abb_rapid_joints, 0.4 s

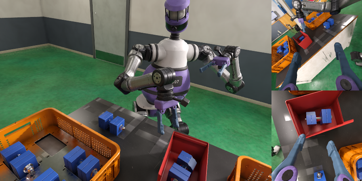R joints 69 28 -37 71 -128 100 4, 666 -280 182, 33 11 -94, 33 -94 1, 67. L joints 48 30 -20 134 -102 83 -3, 397 72 303, 34 -82 -46, -94 -30 -17, 100. Torso joints 77. Camera 1124 -555 622, -85 23 -48, 23 97 6
T_ROB_R: MoveAbsJ [69.1,27.8,-36.8,71.4,-128.3,100.5,4.2], vmax, fine, tool0;
T_ROB_R: g_MoveTo 66.6;
T_ROB_L: MoveAbsJ [48.0,30.3,-19.9,134.5,-102.3,83.2,-3.5], vmax, fine, tool0;
T_ROB_L: g_MoveTo 100.0;
Set_torso [77.3];

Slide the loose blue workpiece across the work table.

T_ROB_R: MoveAbsJ [64.2,40.7,-38.0,88.1,-124.4,103.9,25.8], vmax, fine, tool0;
T_ROB_R: g_MoveTo 100.0;
T_ROB_L: MoveAbsJ [47.9,30.4,-19.9,134.6,-102.4,83.1,-3.5], vmax, fine, tool0;
Set_torso [78.1];
